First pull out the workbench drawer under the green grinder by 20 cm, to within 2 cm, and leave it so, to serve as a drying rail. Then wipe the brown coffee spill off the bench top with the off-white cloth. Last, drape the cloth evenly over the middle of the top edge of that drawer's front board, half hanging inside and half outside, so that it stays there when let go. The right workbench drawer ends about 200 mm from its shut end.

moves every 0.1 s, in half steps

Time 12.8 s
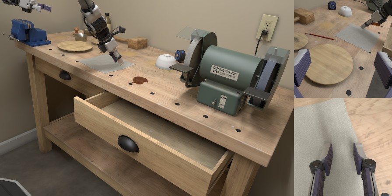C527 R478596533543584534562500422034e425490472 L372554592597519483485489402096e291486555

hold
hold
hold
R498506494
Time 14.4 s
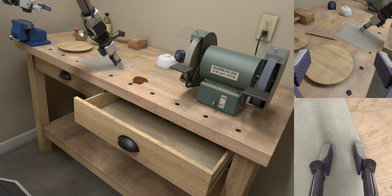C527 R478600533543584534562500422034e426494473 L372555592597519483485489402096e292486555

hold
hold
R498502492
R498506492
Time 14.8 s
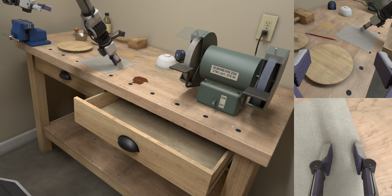C527 R478600533543584534562500422034e426494473 L372554592597519483485489402096e292486555

hold
R500506494501500502490
R502506491
R504506491501500502490
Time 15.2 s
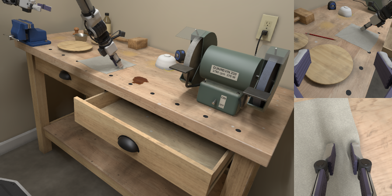C527 R478600533543584534562500422022e427494472 L372554592597519483485489402096e292486555

R504506491500500500490
R504506491500500500490
R504506491501500502493
R504504491501500502495
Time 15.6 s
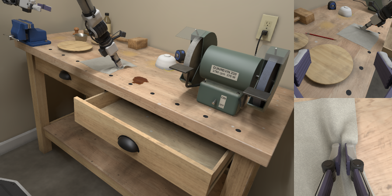C527 R479601532543584534562500422004e427494472 L372554592597519483485489402096e292486555

hold
R500504494
R500504494
hold
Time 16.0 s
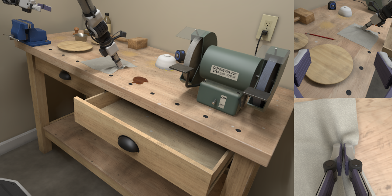C527 R479601532543584534562500422003e428493472 L372554592597519483485489402096e292486555

hold
R504504491
R514504484502504499500
R525504471502508499500
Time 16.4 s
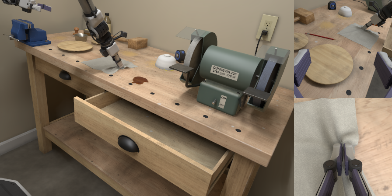C527 R481601531543584534561500421003e429493471 L372554592597519483485489402096e292486555

R540504456502512499500
R552502445502514499495
R558500437501516498500
R557498435501518498500
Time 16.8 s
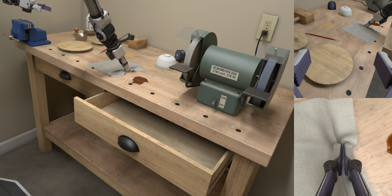C527 R491600521547583530554501416002e436492467 L372554592597519483485489402096e292486555

R552496439499516498500
R547496442499516498500
R540496448501514496500
R539498452501514496500
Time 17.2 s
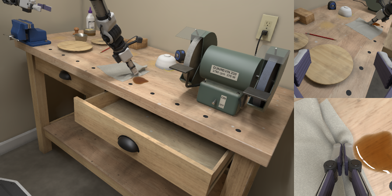C527 R500600511551582526545500411002e443491461 L372554592597519483485489402096e291486555

R538500457501512498500
R538504457501512498500
R536504457501514498500
R534504458501516496500
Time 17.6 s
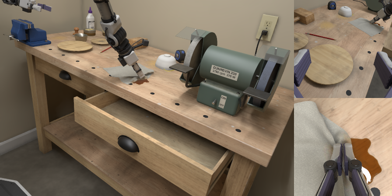C527 R507600504553582523538501408002e448492456 L372554592597519483485489402096e291486555

R536502455501518496500
R534504456501518496500
R531502453501520496500
R527498452501520496500
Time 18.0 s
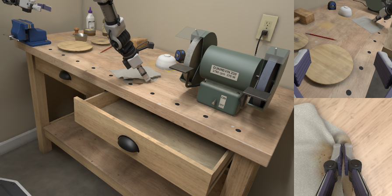C527 R514600495558580516525501403002e452493452 L372554592597519483485489402096e291486555

R524496448499522496500
R523496446499526496500
R520496443501530496500
R519498439501532496500
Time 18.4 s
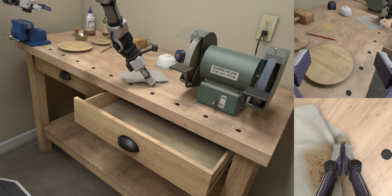C527 R519600485562578506508501400002e455492448 L372554592597519483485489402096e292486555

R516498442499530496500
R512496449499528496500
R504494462499522496500
R502496475499516498500
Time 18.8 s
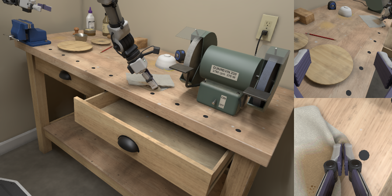C527 R521599477564577495491501400002e457492446 L372554592597519483485489402096e291486555

R500498485
hold
hold
hold
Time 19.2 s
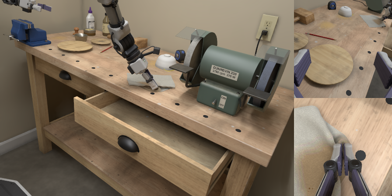C527 R521600476564577493489500401002e457492446 L372554592597519483485489402096e291486555

R502498491500506500500
R506500484500512500500
R508496469500520500500
R504490453499528498500
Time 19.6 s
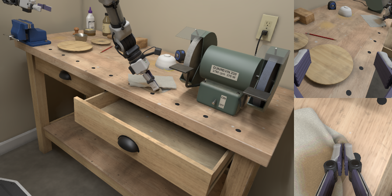C527 R523599472563577487480500402002e458493445 L372554592597519483485489402096e291486555

R499484434499534498500
R494482421500540500500
R487482410501542502500
R480484406501540502500
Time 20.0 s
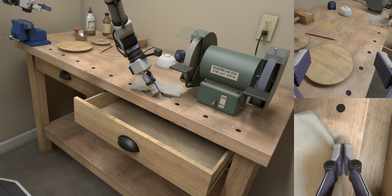C527 R521596457557577473455501411002e460489439 L372554592597519483485489402096e291486555

R474486408499534502500
R468488409499528502500
R460494411499520504500
R455496415499514504500
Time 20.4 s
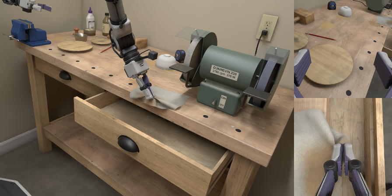C527 R515594440550579464441501419002e464484427 L372554592597519483485489402096e292486555

R452498418499508504500
R450500420499506504500
R449502424501504504500
R448506429502502506500
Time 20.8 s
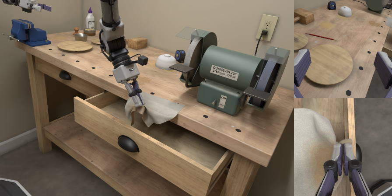C527 R505594426547580463439500421002e468482411 L372554592597519483485489402096e292486555

R450514437502502506500
R454526444500502506500
R463536452500500506500
R468542459500500506500
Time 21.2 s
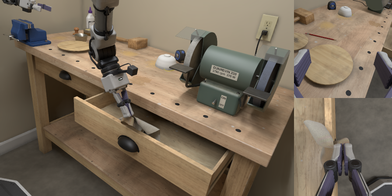C527 R497600415544582464439498421002e471486397 L372554592597519483485489402096e292486555

R472546466502500506500
R478548473502500506500
R485550481503500505500
R488550487
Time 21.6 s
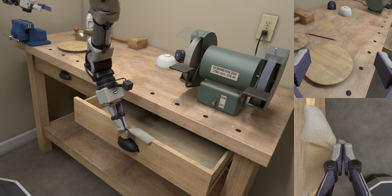C527 R494610411541584465439496421002e474493394 L372554592597519483485489402096e292486555

R492546494503500503500
R495544497501500504500
R498538501501500504500
R499532502503498503500
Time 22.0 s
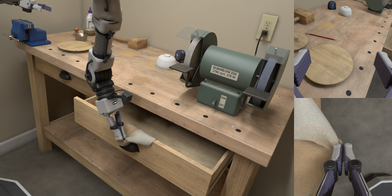C527 R493619410539585465439495421002e476498401 L372554592597519483485489402096e292486555

R500520500
hold
hold
hold
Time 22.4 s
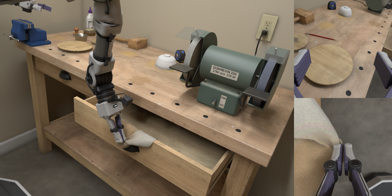C527 R493621410538586466439496421002e476500401 L372554592597519483485489402096e292486555

hold
R498498501500500500534
hold
hold
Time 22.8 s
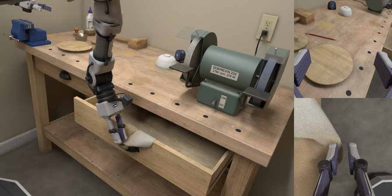C527 R493621411538586466439496421027e476500402 L372554592597519483485489402096e292486555

hold
hold
R493488498500498500500
R485472500498496501500
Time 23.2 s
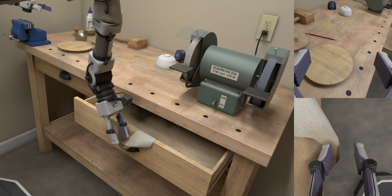C527 R493619410539586467440496420036e476500401 L372554592597519483485489402096e292486555

R469450508498490501500
R455432518496486501532
R439426535497482503500
R430430549497480505540
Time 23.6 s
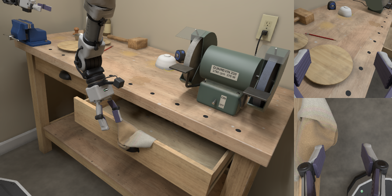C527 R483607415541586469448494415070e473491399 L372554592597519483485489402096e292486555

R427444561496478507537
R428458566494480510518
R437474560494482510500
R452486544496488509500
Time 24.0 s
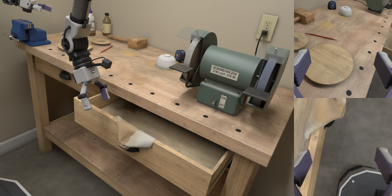C527 R471600428541587471460488409096e462478422 L372555592597519483485488402096e292486555

R471496524500492506500
R487500507
hold
hold
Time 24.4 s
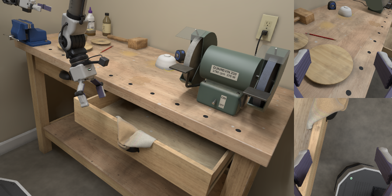C527 R468599430539588472463487408095e457475429 L372554592597519483485489402096e292486555

hold
hold
hold
hold
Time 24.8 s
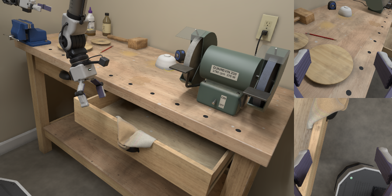C527 R468599430539588472463488408096e458475429 L372554592597519483485489402096e292486555

hold
hold
hold
hold
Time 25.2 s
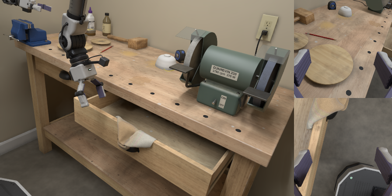C527 R468599430539588472463488408096e458475429 L372554592597519483485489402096e292486555

hold
hold
hold
hold
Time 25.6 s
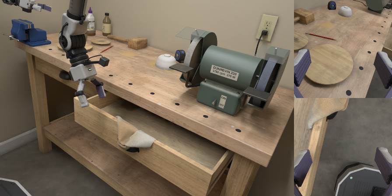C527 R468599430539588472463488408096e458475429 L372554592597519483485489402096e292486555

hold
hold
hold
hold
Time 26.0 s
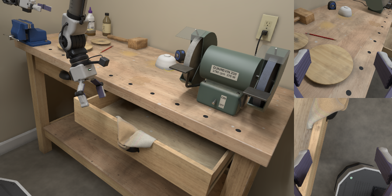C527 R468599430539588472463488408096e458475429 L372554592597519483485489402096e292486555

done
